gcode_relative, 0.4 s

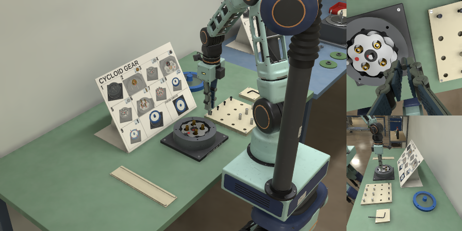R 385 -162 124, -1 -1 -100, 4 -100 1, 11. Base. Camera -492 1080 1064, 54 -64 -55, -76 -65 0

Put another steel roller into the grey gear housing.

G91 G1 X60.2 Y61.4 Z-15.6 A0.0 B0.0 C0.0 S0.0
